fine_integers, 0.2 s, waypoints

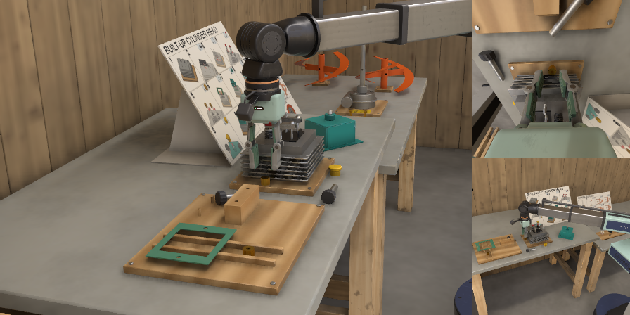R 575 662 51, 0 0 -100, 100 2 0, 30. Base. Camera 205 1755 446, 35 -88 -32, -94 -35 -4
57469,66233,5108,-22034,-22369,47,3040,0,0,0

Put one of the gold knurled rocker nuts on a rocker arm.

57469,66233,4708,-22005,-22395,46,3038,2,61,-1
